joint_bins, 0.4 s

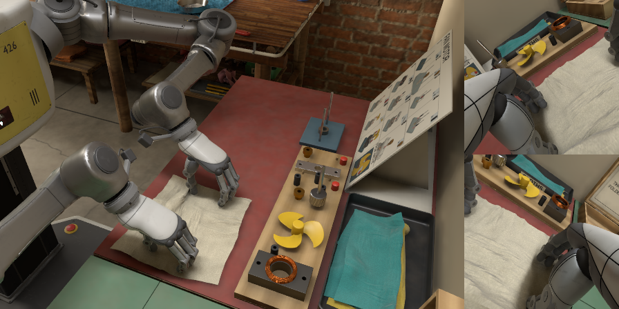R joints 68 52 -84 135 31 -85 105, 546 -86 17, 1 7 -100, 100 0 1, 56, tips 13 15 134, 25 87 135, 7 87 135, -11 88 132. L joints 66 51 -82 135 30 -86 103, 551 85 17, 3 -7 -100, -100 0 -3, 57, tips 12 -12 134, 25 -85 135, 6 -85 136, -11 -85 132. Torso joints 563. Base. Camera 854 -514 677, -30 72 -63, 92 39 1

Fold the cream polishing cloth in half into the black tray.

127 129 128 134 125 123 131 141 128 127 128 128 128 128 128 128 128 128 128 128 134 131 134 134 141 123 127 135 130 120 128 128 128 128 128 128 128 128 128 128 128 128 128 128
